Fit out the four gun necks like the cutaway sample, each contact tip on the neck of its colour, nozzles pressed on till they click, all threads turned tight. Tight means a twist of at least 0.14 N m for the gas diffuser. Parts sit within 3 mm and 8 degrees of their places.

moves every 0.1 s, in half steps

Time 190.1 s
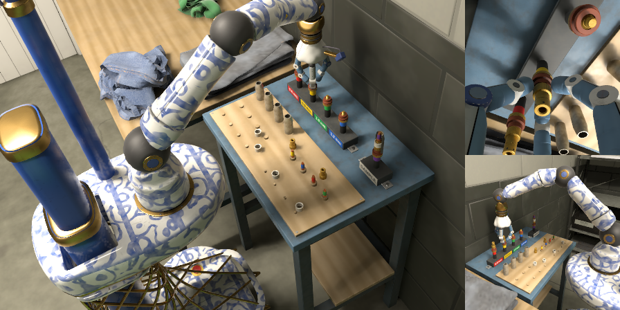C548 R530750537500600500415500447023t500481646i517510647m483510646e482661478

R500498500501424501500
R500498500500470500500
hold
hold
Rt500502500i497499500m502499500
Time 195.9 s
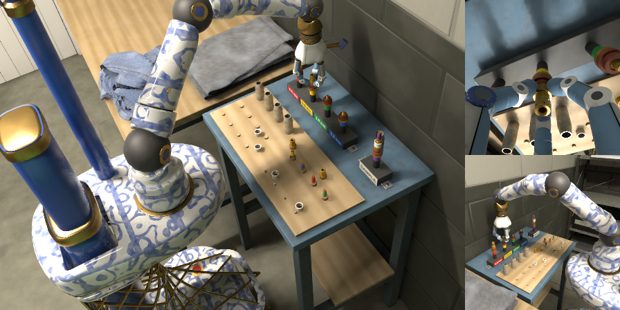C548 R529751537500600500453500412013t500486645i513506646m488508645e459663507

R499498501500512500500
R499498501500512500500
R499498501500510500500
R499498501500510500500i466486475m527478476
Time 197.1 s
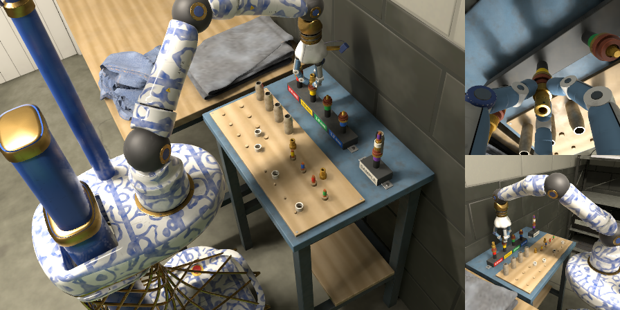C548 R529751537500600500437500422013t500485645i513506646m488508645e458664508

R499498501500508500500
R499498501500508500500i465488474m526477476
R500498500500508500500
R500498500501508499500
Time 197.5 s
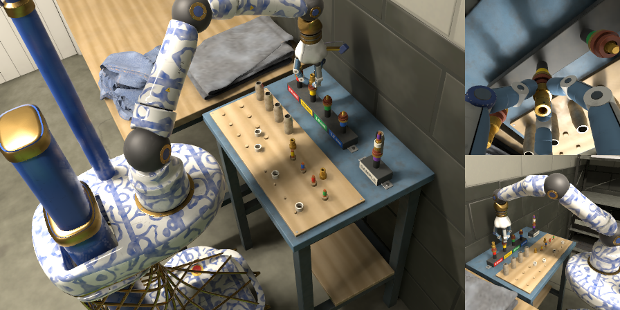C548 R529751537500600500434500425013t500485645i513506646m488508645e458665508

R499498501501508499500
R499498501500508500500
R499498501500508500500i465489474m525476476
R500498500500508500500
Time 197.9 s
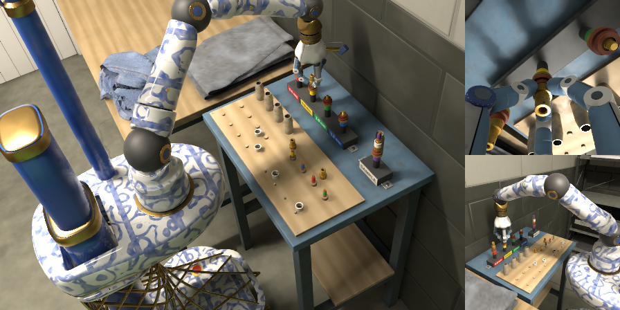C548 R529751537500600500430500429013t500486645i513506646m488508645e457664508

R500498500500506500500
R500498500500506500500
R499498501500508500500
R499498501500508500500
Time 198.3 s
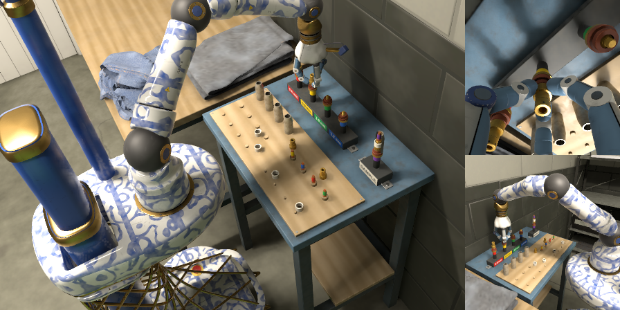C548 R529751537500600500427500432013t500485645i513506646m488508645e457665509

R499498501501508501500i464490474m525475476
R500498500501508501500
R500498500500508500500
R499498501500508500500
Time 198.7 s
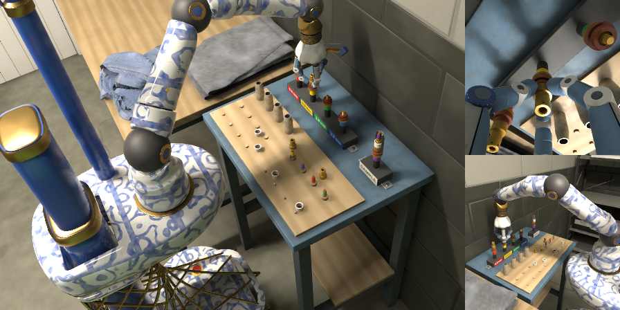C548 R529751537500600500424500435013t500485645i513506646m488508645e457665509

R499498501500508500500
R499498501500508500500
R499498501500508500500
R500498500500508500500
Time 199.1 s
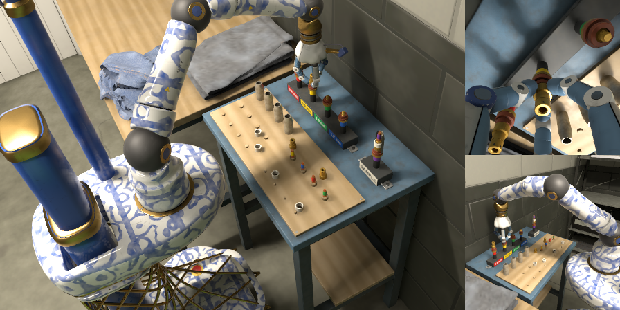C548 R529751537500600500421500439013t500485645i513506646m488508645e457665509

R500498500500508500500t501524485i463490473m525474475
hold
R499498501500504500500
hold
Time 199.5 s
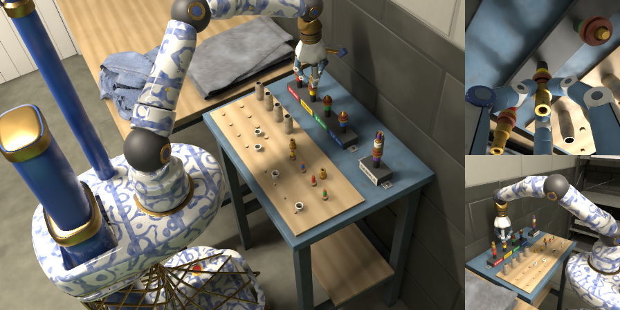C548 R529751537500600499419500441013t500485645i513506646m487507645e457665509

hold
Rt501518490i471489480m523482482
R500500500501500501500t500506497i489497495m507492495
R500498500501488501500t500499500i500501500m499500500
R500494500500476500500t500499500i500501500
R499478501500478500500t500498500i501501500m498500500
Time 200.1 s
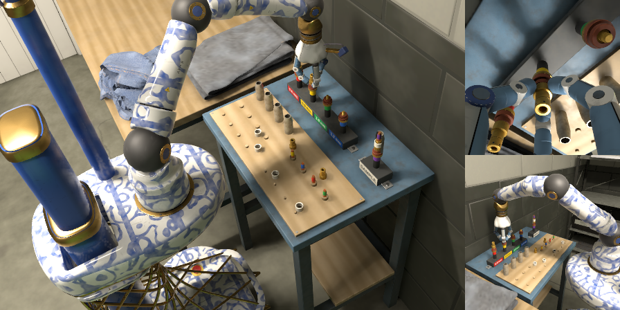C548 R529750537500600500425500434017t500483646i515507647m486509646e457665509

R499456499500488500500t500498500i501501500m498500500
R494438489500482500500t500496500i502501499m497502500
R489434476500466500500t500497500i504503499m497502500
R479452450500436500500t500497501m497502501
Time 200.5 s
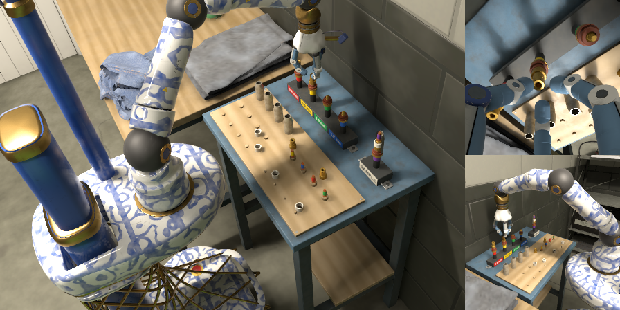C548 R528739535500600500436500423023t500480646i517509646m483510646e455659504

R470480427500412500500
R465502420499398501500m498501501
R468514426499396501500t500499500
R471522431499394501500e489464451
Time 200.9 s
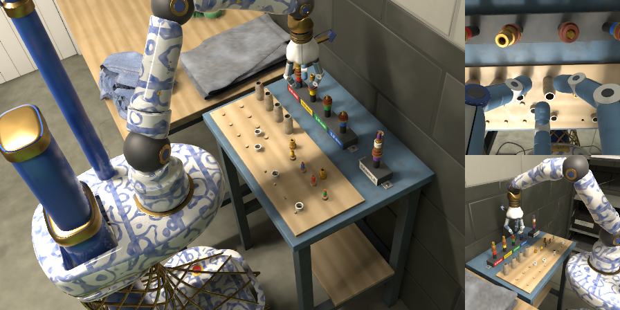C548 R522739520500600501499501400028t500478647i520511646m481511647e451647492

R471524434499394501500
R472530437499394501500
R473534438499396501500
R474542440500396500500
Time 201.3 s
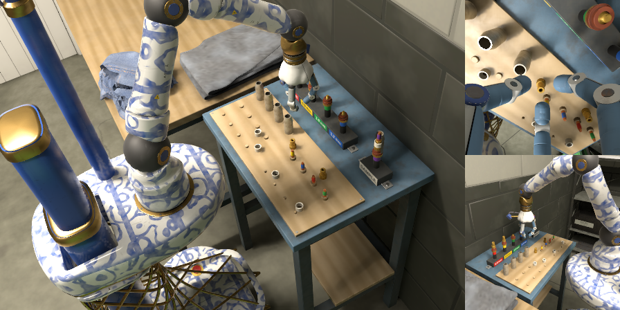C548 R516745507500600500568500427029t500478646i520511646m481511647e450642482

R474550443500396500500
R477560448500402500500
R481566457499412501500
R489560473499438501500
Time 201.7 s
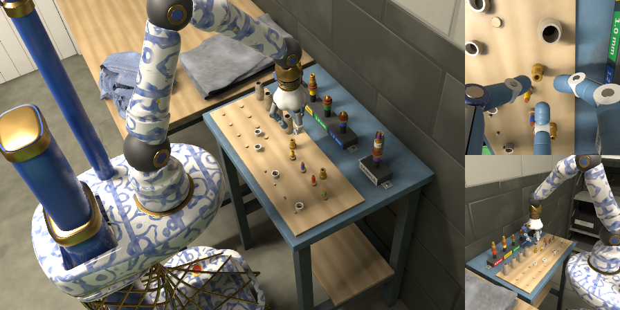C548 R511757497500600500599500488029t500478646i520511646m481511647e454641477

R495550487500464500500
R500528497500484500500
R499510499
hold
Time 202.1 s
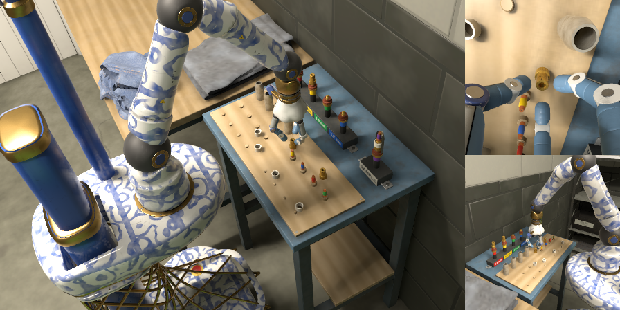C548 R510764495500600500600500505029t500478646i520511646m481511647e458643477

hold
R500506503
R500516503
R500526503
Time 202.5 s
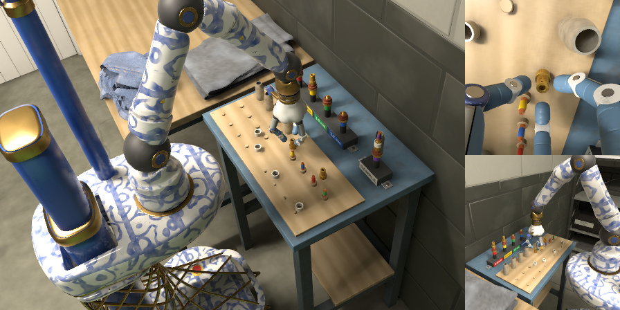C548 R510765495500600500600500505029t500478646i520511646m481511647e458643478

R500532500
R499534499
R499532499
R500518500
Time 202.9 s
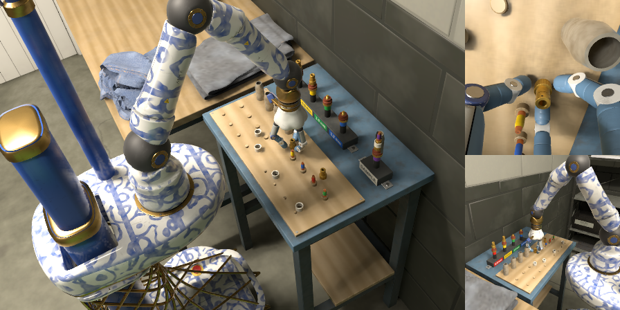C548 R510772495499600500600501505029t500478646i520511646m481511647e462646480

hold
hold
Rt500505500i496499500m504498500
hold
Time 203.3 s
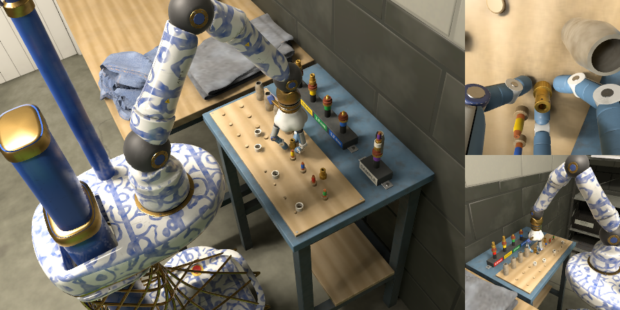C548 R510773495500600500600500505025t500480646i518510646m482510647e463647481

hold
Rt500505500i497498500m504498500
R500502500t500505500i497498500m504498500
Rt500505500i497498500m504498500
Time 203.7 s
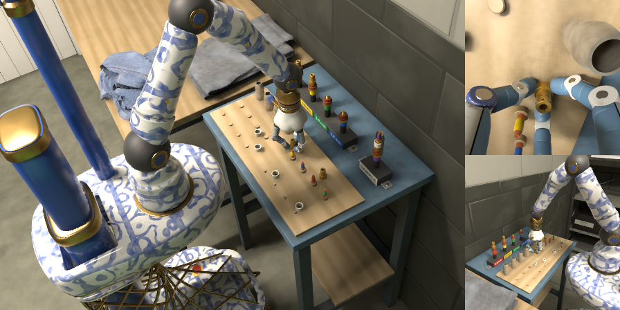C548 R510773495500600500600500505018t500484647i516509647m486508647e463647481

Rt500501499i499499499m502499499
Rt500504498i494496497m506496497
R500496500t500505497i493496496m507496496
R500484500t500506498
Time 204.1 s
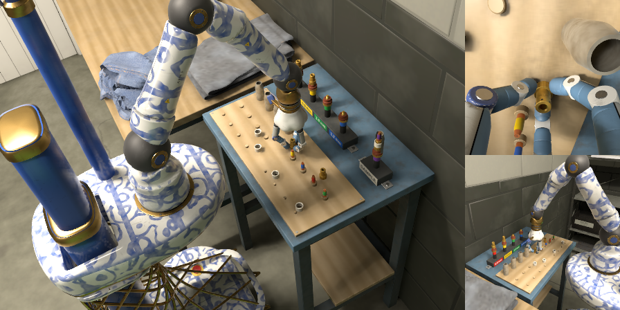C548 R510772495499600500600501505016t500485647i515508646m487508646e462647481

R500470500t500506497
R501458501
R504448504500478500500
R507438507500438500500
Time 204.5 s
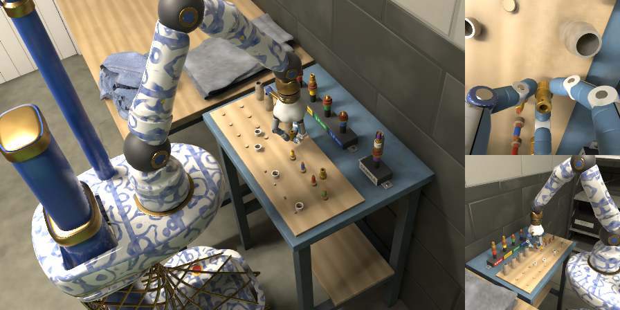C548 R511763496500600500599500516016t500485646i515509646m487508646e458643478

R512434511500408500500
R519438518500394500500
R523448519500390500500
R526456522500390500500e505500491
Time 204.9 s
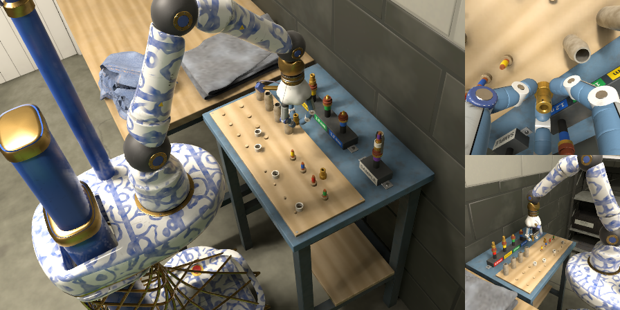C548 R515751499500600500561500580016t500485646i515509646m487508646e456640471

R526460522500390500500
R526466525500390500500
R529468525500388500500
R529470525500388500500t500505498m506495497
